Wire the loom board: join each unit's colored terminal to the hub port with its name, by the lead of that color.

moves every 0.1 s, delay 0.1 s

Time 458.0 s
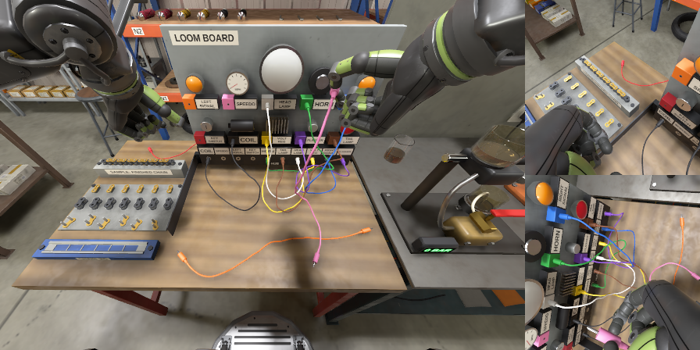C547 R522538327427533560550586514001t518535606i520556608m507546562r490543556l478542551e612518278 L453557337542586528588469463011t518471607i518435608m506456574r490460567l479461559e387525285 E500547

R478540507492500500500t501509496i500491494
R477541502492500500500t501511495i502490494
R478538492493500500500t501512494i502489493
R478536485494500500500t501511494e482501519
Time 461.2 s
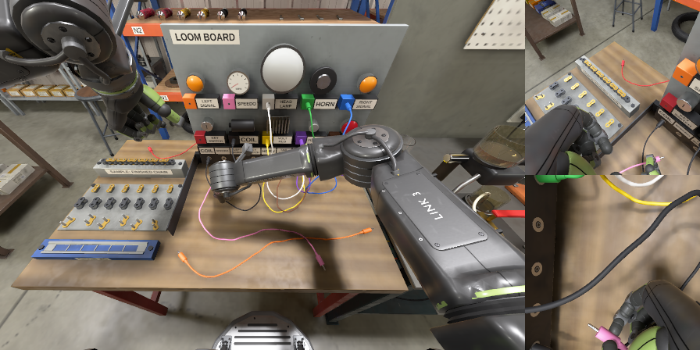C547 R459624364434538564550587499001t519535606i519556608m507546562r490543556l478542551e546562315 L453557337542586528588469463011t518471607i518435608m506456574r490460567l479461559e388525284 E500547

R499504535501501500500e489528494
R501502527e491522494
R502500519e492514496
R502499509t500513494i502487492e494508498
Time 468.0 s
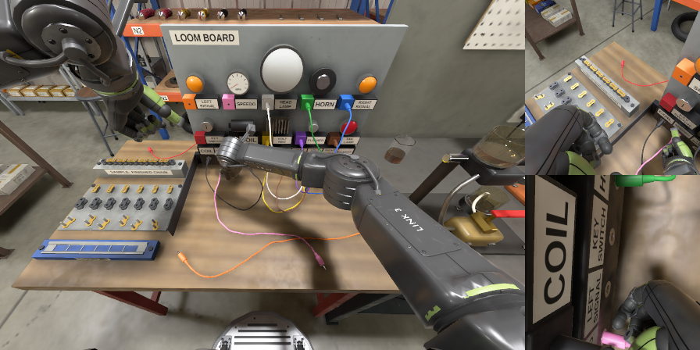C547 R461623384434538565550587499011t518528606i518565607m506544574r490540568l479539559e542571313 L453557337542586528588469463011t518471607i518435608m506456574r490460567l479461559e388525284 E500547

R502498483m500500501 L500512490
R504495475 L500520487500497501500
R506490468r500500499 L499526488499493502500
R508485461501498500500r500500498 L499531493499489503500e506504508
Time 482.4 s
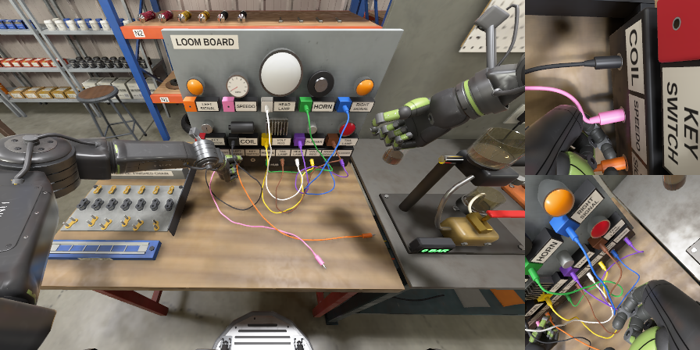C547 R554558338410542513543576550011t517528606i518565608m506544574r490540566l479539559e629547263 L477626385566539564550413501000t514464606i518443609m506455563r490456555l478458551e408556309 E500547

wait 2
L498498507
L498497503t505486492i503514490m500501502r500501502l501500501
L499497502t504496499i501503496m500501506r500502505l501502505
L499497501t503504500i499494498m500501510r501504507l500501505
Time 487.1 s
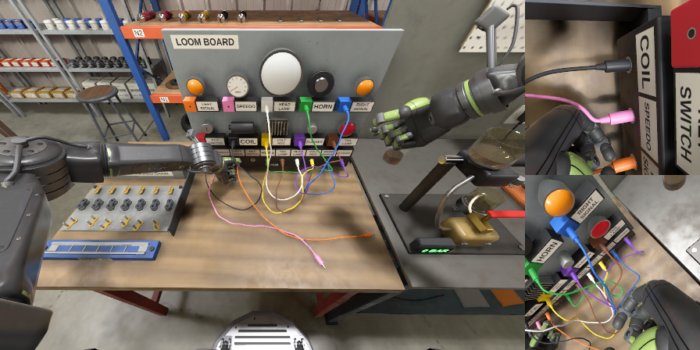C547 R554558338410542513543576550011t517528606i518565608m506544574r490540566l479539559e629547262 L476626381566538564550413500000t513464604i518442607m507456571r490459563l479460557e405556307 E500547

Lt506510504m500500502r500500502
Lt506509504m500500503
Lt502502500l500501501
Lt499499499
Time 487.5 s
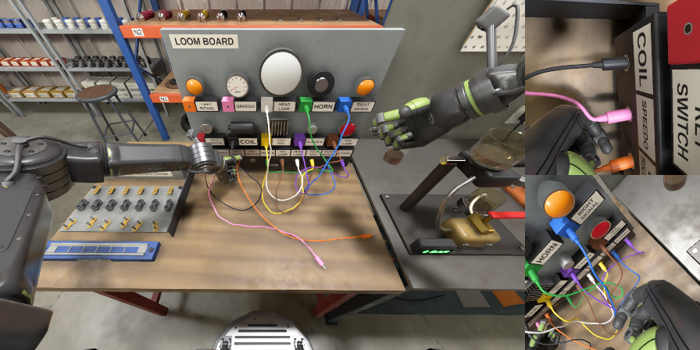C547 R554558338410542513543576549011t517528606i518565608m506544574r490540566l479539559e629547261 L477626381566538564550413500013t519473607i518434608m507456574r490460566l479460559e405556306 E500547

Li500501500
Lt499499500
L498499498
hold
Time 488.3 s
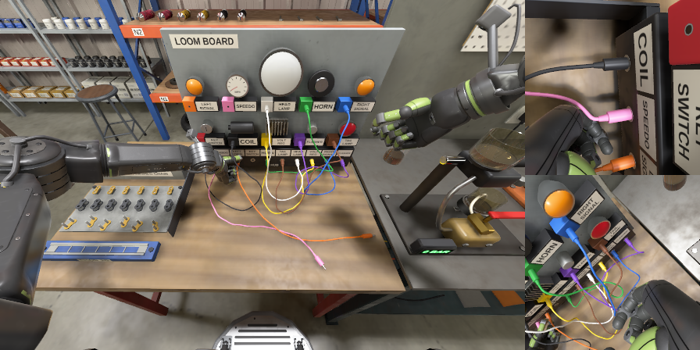C547 R554558337410542513543576549011t517528606i518565608m506544574r490540566l479539559e629547261 L476626380567538564550413500011t518472607i518435608m507456574r490460566l478461559e404555305 E500547

R487495490503504495500 L494494473
R484494488503505493500 L493490466500501500500
R481494486504506490500 L492484460501502501500
R479494487505508488500 L491479456502504504500e476487481
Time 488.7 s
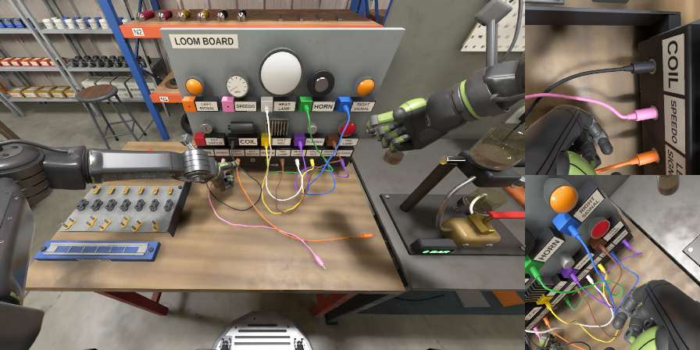C547 R549557334415549520552569549011t517528606i518565608m506544574r490540566l479539559e628544264 L474623368567538563550414499011t518472607i518435608m507456574r490460566l478461559e395554300 E500547

R478493496506509488500 L490473457503508507500e478479481
R477493504506509488500 L490466460505511509500
R479494502506508489500 L491458472506513510500
R482495494505507491500 L492454483505513511500
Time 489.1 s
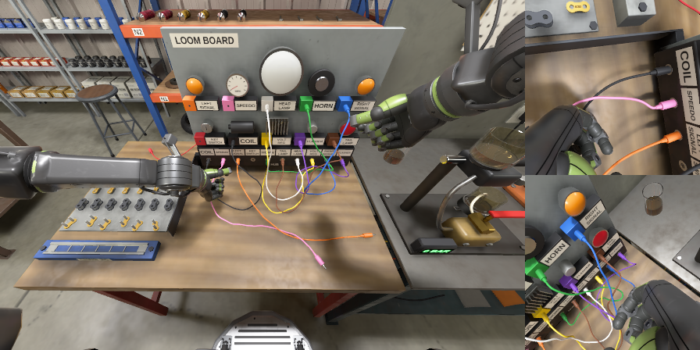C547 R541554334429561535570554547011t517528606i518565608m506544574r490540566l479539559e621536277 L471610350570542557558420488011t518472607i518435608m507456574r490460566l478461559e387544291 E500547

R487495483503505493500 L495447491505513511500e493469484
R492497476502503496500 L498445494506513511500e496467485
R495498477501502498500 L501444492506513510500e498470485
R497498483 L503446489505512509500e500474486
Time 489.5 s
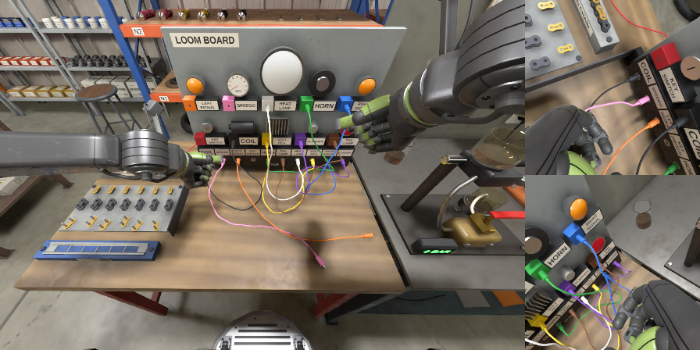C547 R536553326438566544578544544011t517528606i518565608m506544574r490540566l479539559e617531280 L469584346573550546566433467011t518472607i518435608m507456574r490460566l478461559e384531284 E500547

R498499491 L504449485504510509500e500476487
L505451480504509508500e501477487
L506459472503507506500e500481486
L506467467503505504500e498484485
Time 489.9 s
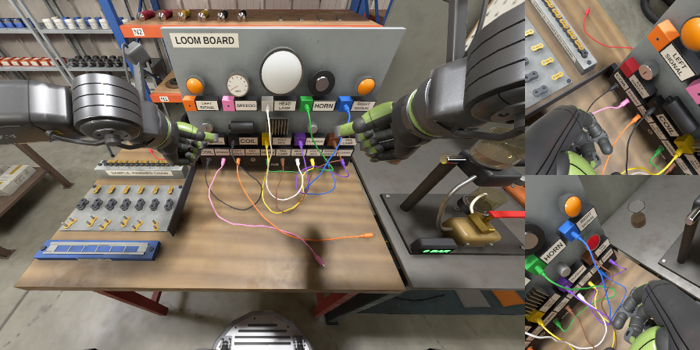C547 R535553324439566543578544544011t517528606i518565608m506544574r490540566l479539559e616530280 L470566339573556540568442456011t518472607i518435608m507456574r490460566l478461559e384521278 E500547

L505473468502504503500
L505476474501503502500
L504482481500502501500
L503487488
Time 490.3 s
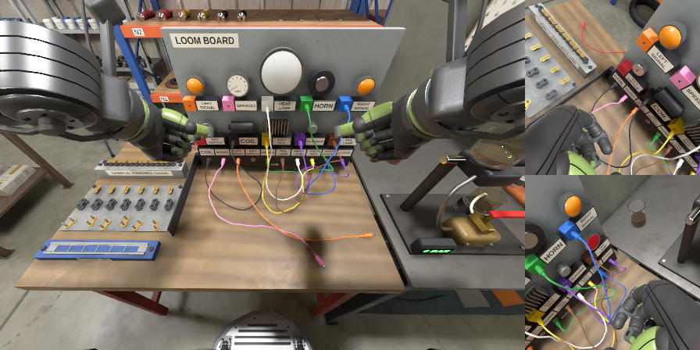C547 R535553324438566543578544544011t517528606i518565608m506544574r490540566l479539559e616530281 L473555327573558537568446451011t518472607i518435608m507456574r490460566l478461559e384516273 E500547

L502492494
hold
hold
hold
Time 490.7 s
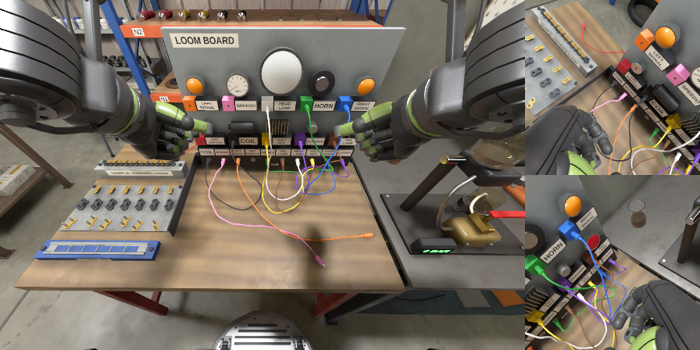C547 R535553324438566543578544544011t517528606i518565608m506544574r490540566l479539559e616530281 L473553325573558537568446451011t518472607i518435608m507456574r490460566l478461559e384515273 E500547

hold
hold
R501499499
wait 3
B501502503
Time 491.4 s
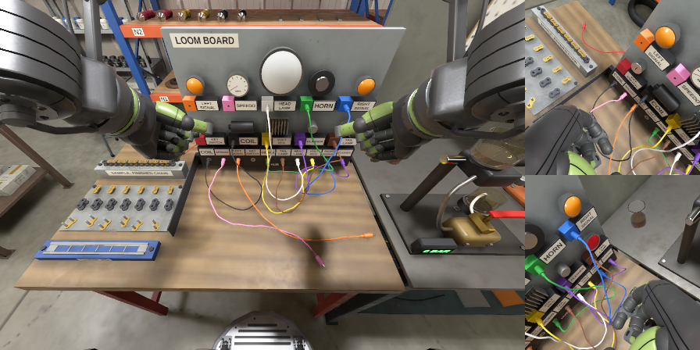C547 R536553324438566543578544544011t517528606i518565608m506544574r490540566l479539559e616530280 L473553325573558537568446451011t518472607i518435608m507456574r490460566l478461559e384516273 E500547

B503509511
R499499499 B506518523
L496500500 B508528535
B511537547
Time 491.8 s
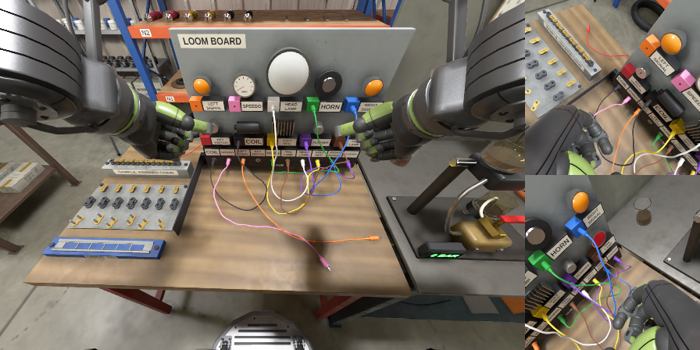C547 R535553324438565543578545544011t517528606i518565608m506544574r490540566l479539559e611530284 L473553325572558537568446450011t518472607i518435608m507456574r490460566l478461559e379516272 E500547

B513545557
B514550564
B515555570
R501499497501500500500 B516558574
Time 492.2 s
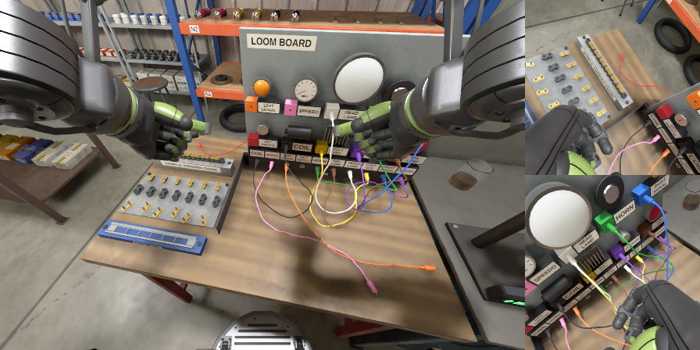C547 R535553324438566543578544544011t517528606i518565608m506544574r490540566l479539559e616530280 L473553325573558537568446451011t518472607i518435608m507456574r490460566l478461559e383516272 E500547

B516561577
B516561577
B516559575
B515556571
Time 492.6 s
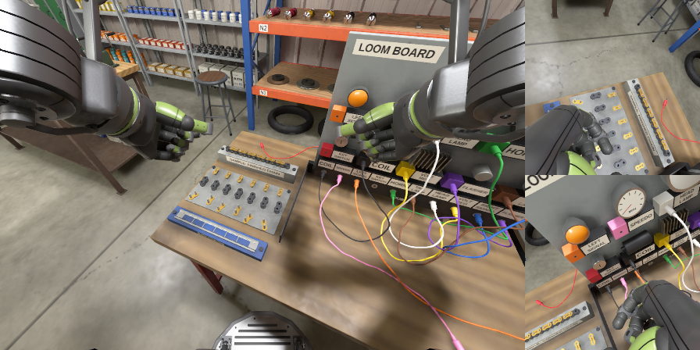C547 R536553324438566544578544544011t517528606i518565608m506544574r490540566l479539559e612530284 L473553325573558537568446451011t518472607i518435608m507456574r490460566l478461559e380515270 E500547

B514551565
B512544557
B510537547
B508528536
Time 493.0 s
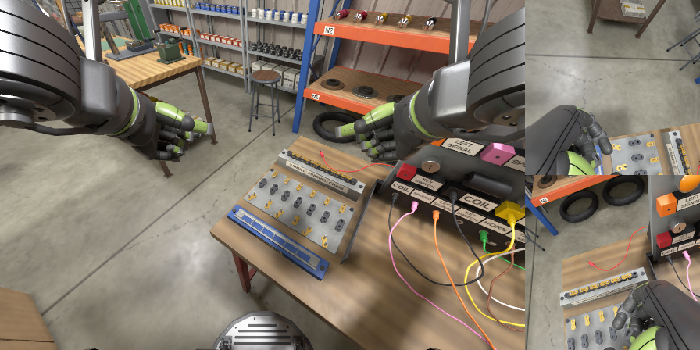C547 R536553323439566544578544544011t517528606i518565608m506544574r490540566l479539559e616530281 L474553324573558537568446451011t518472607i518435608m507456574r490460566l478461559e383515271 E500547

B506519525
B504509513
hold
hold
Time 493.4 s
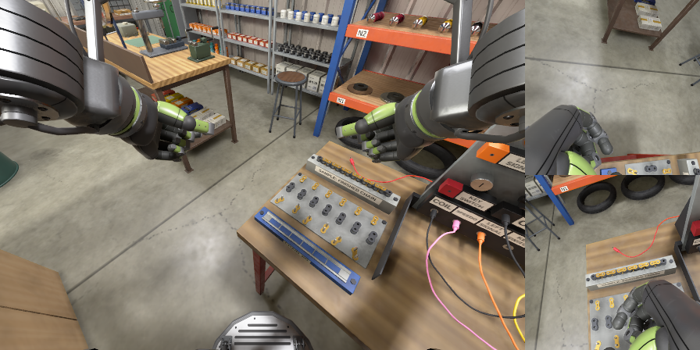C547 R537553324439566544578544544011t517528606i518565608m506544574r490540566l479539559e619530279 L474553325573558537568446450011t518472607i518435608m507456574r490460566l478461559e386515273 E500547

hold
hold
hold
hold
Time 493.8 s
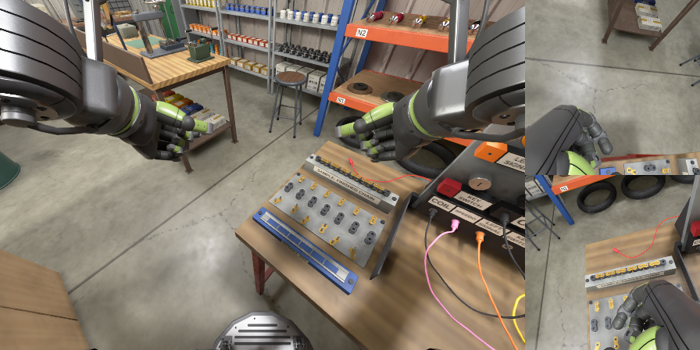C547 R536553324438566544578544544011t517528606i518565608m506544574r490540566l479539559e616530280 L473553325573558537568446451011t518472607i518435608m507456574r490460566l478461559e384515273 E500547

hold
hold
hold
R503503505
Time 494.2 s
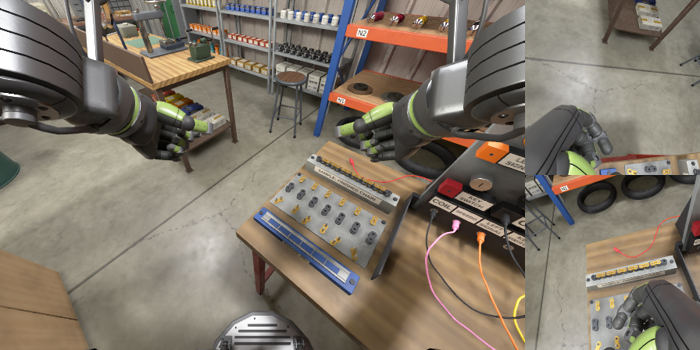C547 R536553324438566544578544544011t517528606i518565608m506544574r490540566l479539559e617530280 L473553325573558537568446451011t518472607i518435608m507456574r490460566l478461559e384515273 E500547

R506507512
R510511520500501499500
R514515526499502497500
R519519531498504495500
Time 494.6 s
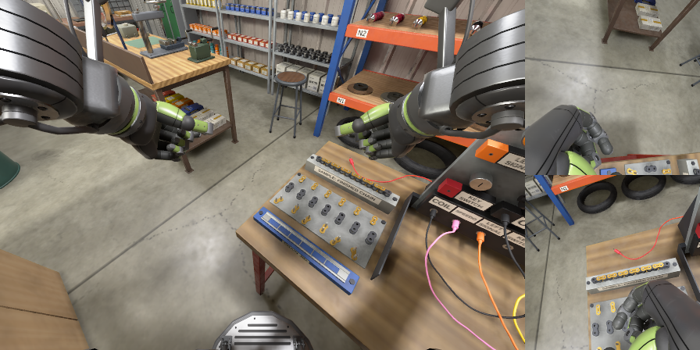C547 R539557331439566544579543543011t517528606i518565608m506544574r490540566l479539559e618535280 L473553325573558537568446451011t518472607i518435608m507456574r490460566l478461559e384515273 E500547

R523521534498506494500
R527524533498507493500
R530526532497507493500
R530526532497506493500
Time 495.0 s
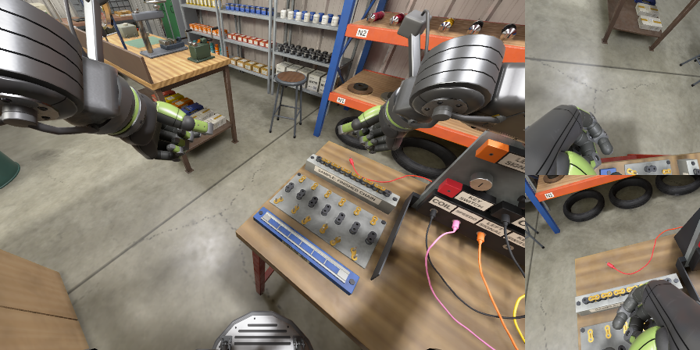C547 R550568346449573545586538535011t517528606i518565608m506544574r490540566l479539559e618540282 L473553325573558537568446451011t518472607i518435608m507456574r490460566l478461559e384515273 E500547

R529525533497506493500e498506505
R529525533498506493500
R528525533498506493500
R527527533497507493500
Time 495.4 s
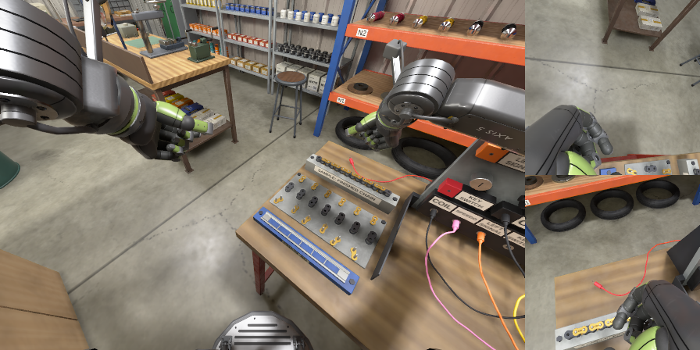C547 R563579360461580546592530526011t517528606i518565608m506544574r490540566l479539559e617543285 L473553325573558537568446451011t518472607i518435608m507456574r490460566l478461559e384515273 E500547

R527528533497507493500
R526529532497507492500
R525530531497507492500
R524532529497507492500
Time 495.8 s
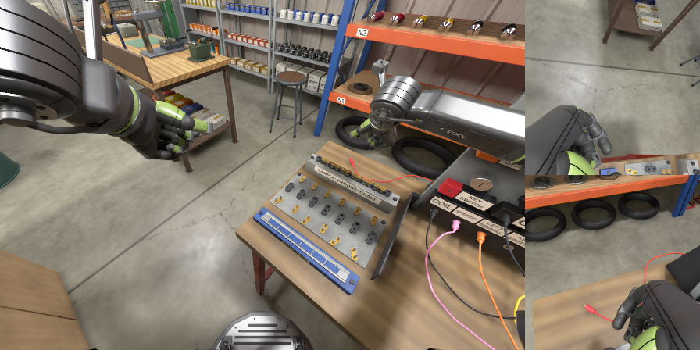C547 R575592375474586544597521515011t517528606i518565608m506544574r490540566l479539559e611547292 L473553325573558537568446451011t518472607i518435608m507456574r490460566l478461559e384515273 E500547

R523535527497508491500
R521539525497509490500
R517541522497509490500
R513543517497508491500
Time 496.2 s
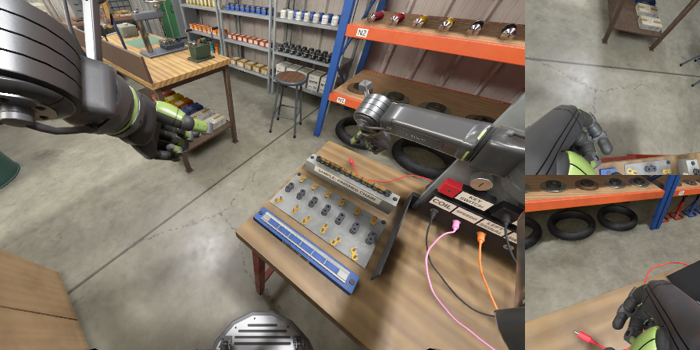C547 R586609387491591542600508503011t517528606i518565608m506544574r490540566l479539559e601554301 L473553325573558537568446451011t518472607i518435608m507456574r490460566l478461559e384515273 E500547

R509542511498506493500
R504537506499504496500
R502531502
R500523500
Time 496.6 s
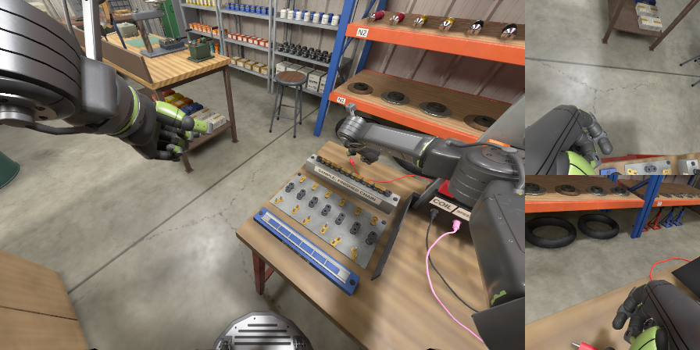C547 R590626391502592539600500495011t517528606i518565608m506544574r490540566l479539559e592562305 L473553325573558537568446451011t518472607i518435608m507456574r490460566l478461559e384515272 E500547

R500516499
R499508499
hold
hold
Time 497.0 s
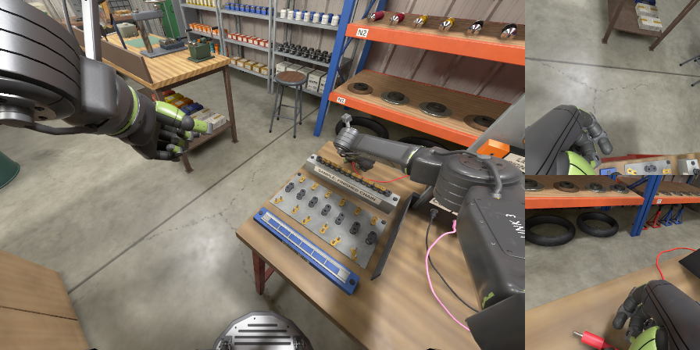C547 R590633391502592539600500495011t517528606i518565608m506544574r490540566l479539559e591565306 L473553325573558537568446451011t518472607i518435608m507456574r490460566l478461559e384515272 E500547

hold
R500499500
R501500502
R501501503
R500501504
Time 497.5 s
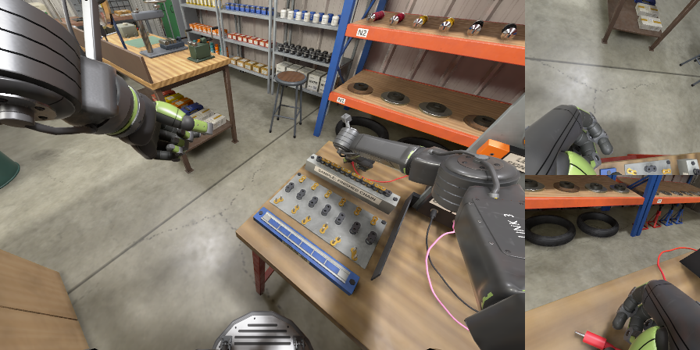C547 R590633392502592539600500495011t517528606i518565608m506544574r490540566l479539559e590565307 L473553325573558537568446451011t518472607i518435608m507456574r490460566l478461559e384515272 E500547

R500501504
R500501504
R501501504
R500502502
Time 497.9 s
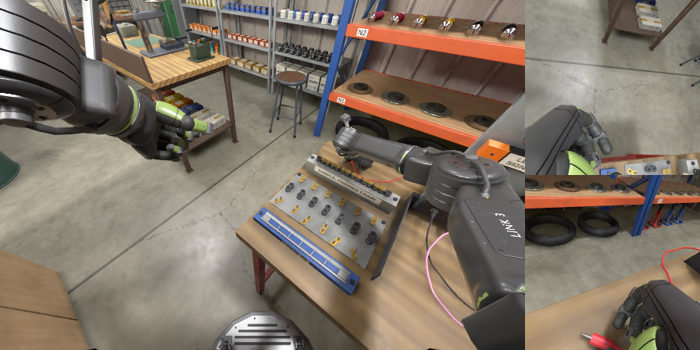C547 R590634394502592539600500495011t517528606i518565608m506544574r490540566l479539559e587566308 L473553325573558537568446451011t518472607i518435608m507456574r490460566l478461559e384515272 E500547

R500504500 L500499499
R500504499
R500504498
R500504498
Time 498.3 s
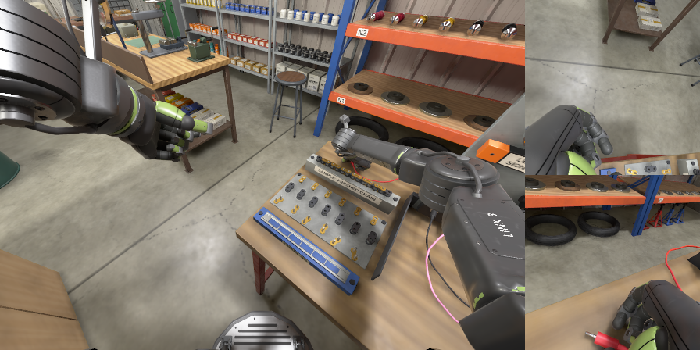C547 R590636395502592539600500495011t517528606i518565608m506544574r490540566l479539559e586568308 L473553325573558537568446451011t518472607i518435608m507456574r490460566l478461559e384515272 E500547

R500504499
R500504499
R500504499
R500498499
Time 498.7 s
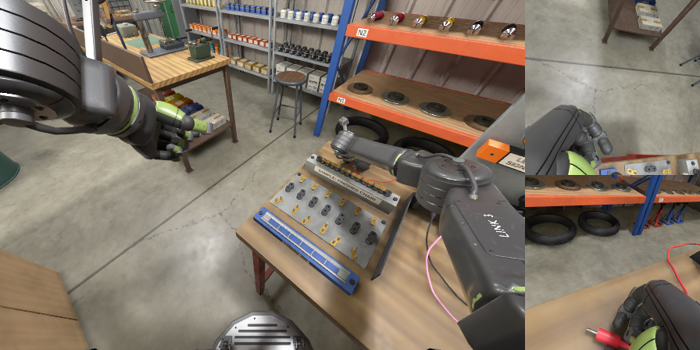C547 R590638395502592539600500495011t517529606i518565607m506544574r490540566l479539559e586569308 L473553325573558537568446451011t518472607i518435608m507456574r490460566l478461559e384515273 E500547

hold
hold
hold
hold
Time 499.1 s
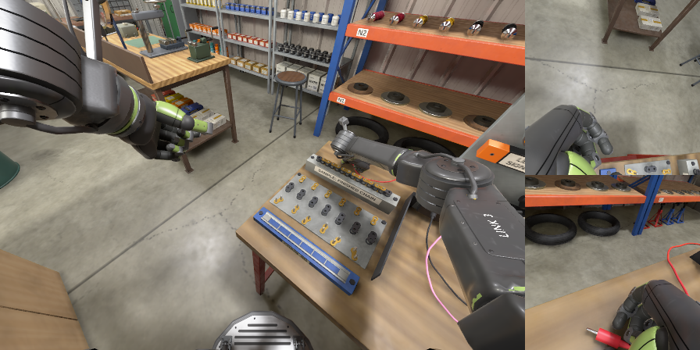C547 R590638395502592539600500495011t517529606i518565608m506544574r490540566l479539559e586568308 L473553325573558537568446451011t518472607i518435608m507456574r490460566l478461559e384515272 E500547

hold
R500499498t500505500i500495500
hold
Ri500495500
R501499499i501495500
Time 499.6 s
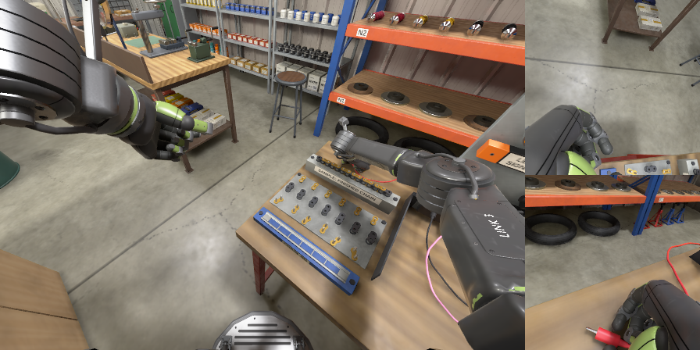C547 R590638395502592539600500495005t517532606i518561608m506544574r490540566l479539559e586568308 L473553325573558537568446451011t518472607i518435608m507456574r490460566l478461559e384515272 E500547

Rt500501500i501495500
Rt500502500i500495500
Rt500499500i500499499
R500500499t500502499i500498498m500500498r500501498l500500499
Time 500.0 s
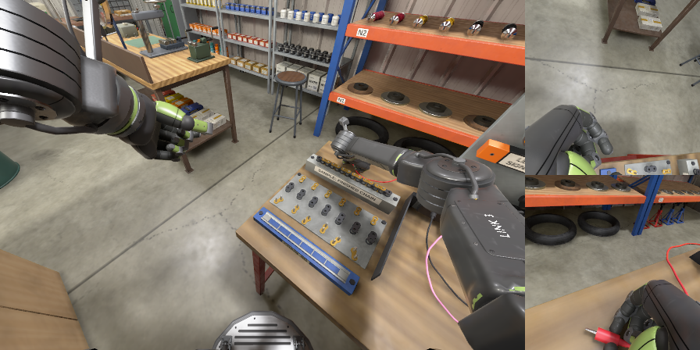C547 R590638395502592539600500495002t517533606i518557609m506544574r490540566l479539559e586568308 L473553325573558537568446451011t518472607i518435608m507456574r490460566l478461559e384515272 E500547

R500501499t501505497i501495496m500500497r500500497l501500497
Rm500500497r500500497
R500501499t501506498i501494498m500500497r500500497l501501497
Rt500505498m500500497r500500497
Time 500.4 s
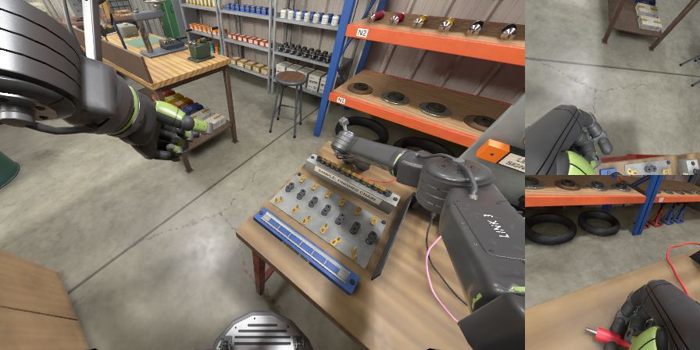C547 R590638395502592539600500495001t518534605i519557607m506544571r490540563l479539556e586569308 L473553325573558537568446451011t518472607i518435608m507456574r490460566l478461559e384515272 E500547

Rm500500497r500500497l500500498
R500501499m500500497r500500497l500500498
hold
Rm500500497r500501497l500501498
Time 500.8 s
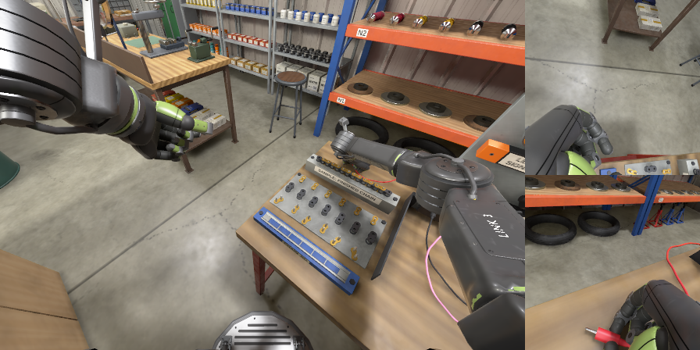C547 R591638395502592539600500495001t518535605i519557607m506544567r491540559l479540553e586569308 L473553325573558537568446451011t518472607i518435608m507456574r490460566l478461559e384515273 E500547

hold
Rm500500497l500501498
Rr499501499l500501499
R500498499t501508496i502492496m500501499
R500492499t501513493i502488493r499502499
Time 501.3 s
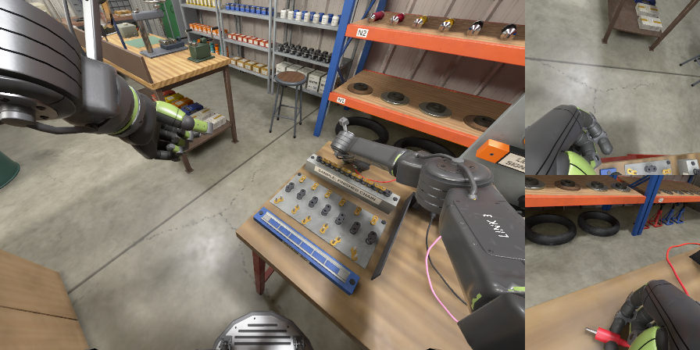C547 R590638395502592539600500495001t518535605i519557607m506544564r490542557l478541551e586569308 L473553325573558537568446451011t518472607i518435608m507456574r490460566l478461559e384515273 E500547

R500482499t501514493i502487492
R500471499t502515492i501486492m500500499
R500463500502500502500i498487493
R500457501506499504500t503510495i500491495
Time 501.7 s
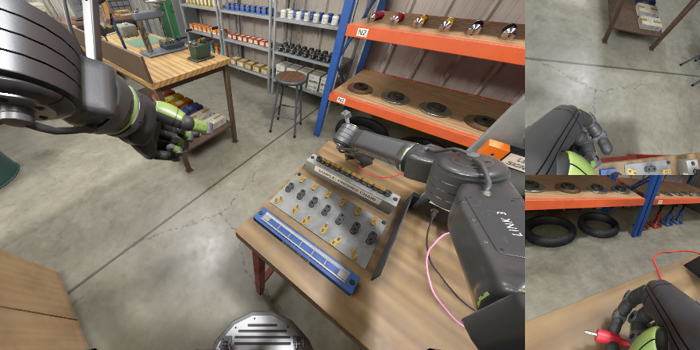C547 R590625395500591541600502495000t517535606i519556608m506545563r490543556l478541551e589563307 L473553325573558537568446451011t518472607i518435608m507456574r490460566l478461559e384515272 E500547

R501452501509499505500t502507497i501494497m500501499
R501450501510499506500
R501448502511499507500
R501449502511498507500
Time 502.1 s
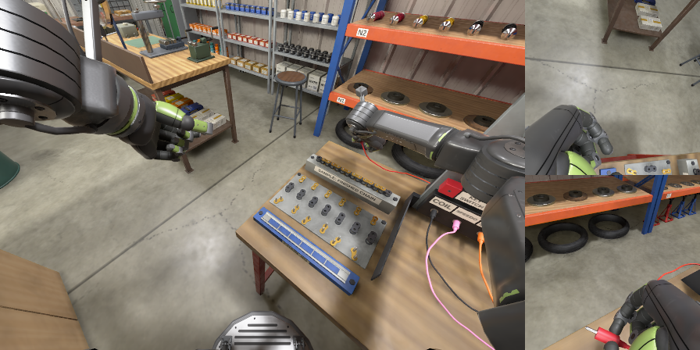C547 R590606397493585553599510497001t517535606i519556608m506546562r490543556l478541551e599554302 L473553325573558537568446450011t518472607i518435608m507456574r490460566l478461559e384515272 E500547

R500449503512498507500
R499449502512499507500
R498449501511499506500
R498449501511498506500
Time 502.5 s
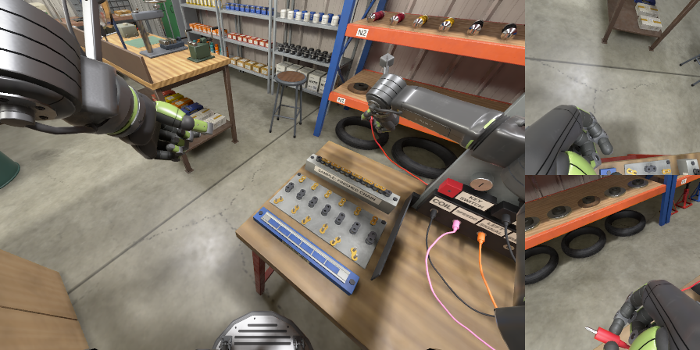C547 R590584398484573566598520502001t517535606i519556608m506546562r490543556l478541551e605547297 L473553325573558537568446451011t518472607i518435608m507456574r490460566l478461559e384515272 E500547

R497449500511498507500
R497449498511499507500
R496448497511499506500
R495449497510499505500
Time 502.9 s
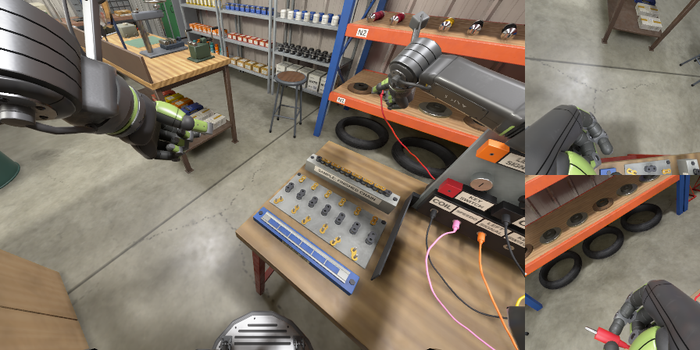C547 R588562399476560577595529508001t517535606i519556608m506546562r490543556l478541551e609542293 L473553325573558537568446451011t518472607i518435608m507456574r490460566l478461559e384515272 E500547

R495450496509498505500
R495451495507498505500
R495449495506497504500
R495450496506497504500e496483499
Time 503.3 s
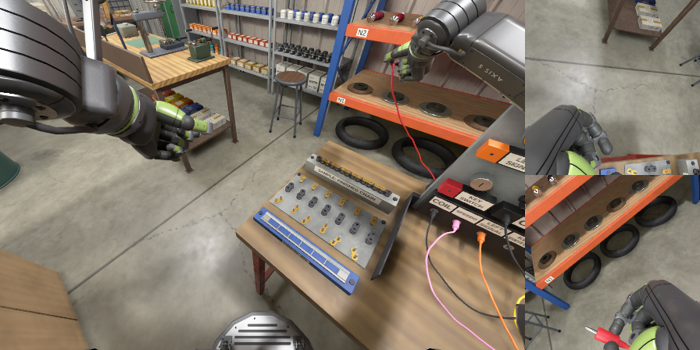C547 R586540398469549582593534515001t517535606i519556608m506546562r490543556l478541551e609536291 L473553325573558537568446451011t518472607i518435608m507456574r490460566l478461559e384515273 E500547

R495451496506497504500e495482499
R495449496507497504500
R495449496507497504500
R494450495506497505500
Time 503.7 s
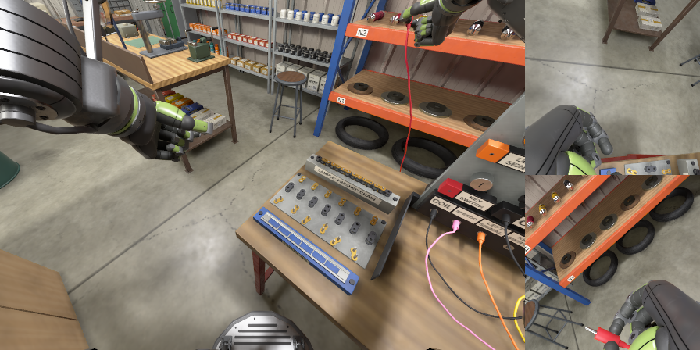C547 R584518397463539584590538522001t517535606i519556608m506546562r490543556l478541551e607529290 L473553325573558537568446451011t518472607i518435608m507456574r490460566l478461559e384515273 E500547

R494451494506497505500
R493451493507497505500
R493452492507497504500i502493496
R491452489508497505500
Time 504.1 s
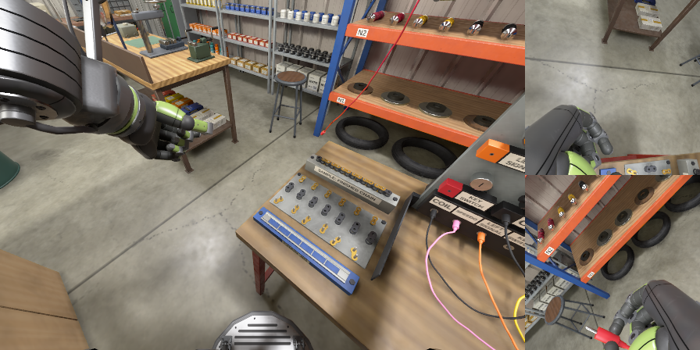C547 R580495394456526586585542531001t517535606i519556608m506546562r490543556l478541551e603522291 L473553325573558537568446451011t518472607i518435608m507456574r490460566l478461559e384515273 E500547

R489453486508497505500i501492496
R487455482508496505500
R485457478508496505500
R482461474508496505500
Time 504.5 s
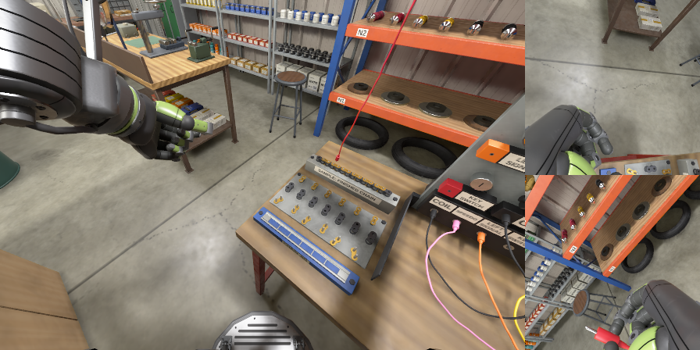C547 R575478387450514585580544540001t517535606i519556608m506546562r490543556l478541551e601516289 L473553325573558537568446451011t518472607i518435608m507456574r490460566l478461559e384515273 E500547

R479466470505496506500
R478473465499496506500
R475479460494496506500
R473485458492496506500t502509496
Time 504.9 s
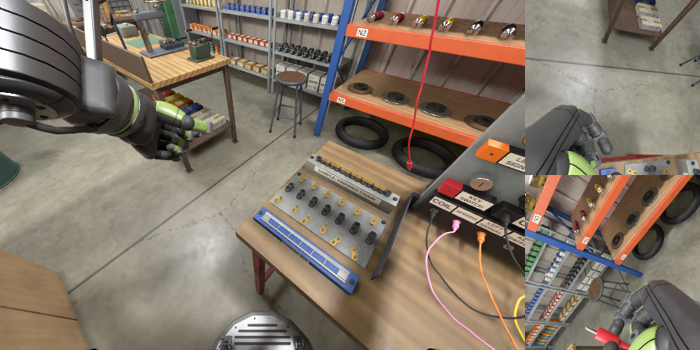C547 R565466373444509583574551544001t517535606i519556608m506546562r490543556l478541551e599510285 L473553325573558537568446451011t518472607i518435608m507456574r490460566l478461559e384515273 E500547

R473490456492496506500t502510495i502490494
R474495456493496505500t502512494i502489493
R474498456494496505500t502513493i503488492
R474501456493496505500t502515492i503486491e501491490
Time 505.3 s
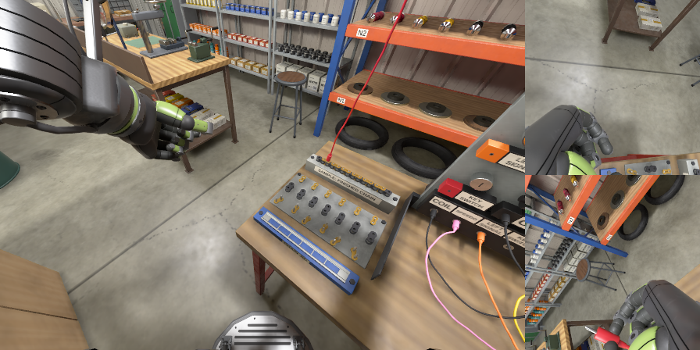C547 R554464354439513578567561542001t518535606i519556608m506546562r490543556l478541551e599505282 L473553325573558537568446451011t518472607i518435608m507456574r490460566l478461559e384515273 E500547

R474502456493496505500
R474504456493496505500e500491489
R475505457493496506500e501491486
R477506459493496506500e502490485
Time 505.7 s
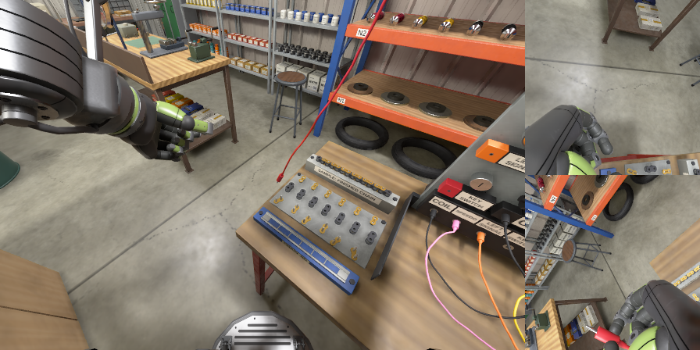C547 R543466336434516574560570538001t518535606i519556608m506546562r490543556l478541551e600501277 L473553325573558537568446451011t518472607i518435608m507456574r490460566l478461559e384515273 E500547

R479506463492495505500e502491485
R483505469492495505500e500493490
R487504477494496504500e499496496
R490503483496498503500t502514492
